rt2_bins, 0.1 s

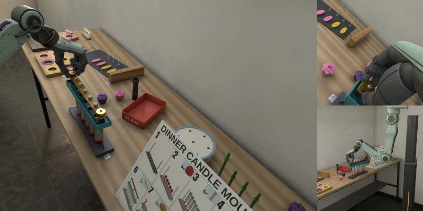R 563 -53 205, 0 0 -100, 98 -22 0, 18, tips 15 36 148, 32 72 149, 7 74 149, -13 49 74. Base. Camera 41 -715 689, 71 35 -61, 52 -85 11

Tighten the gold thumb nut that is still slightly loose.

0 127 128 128 128 128 101 251 128 128 128 128 128 128 128 128 128 128 129 127 128 128 128
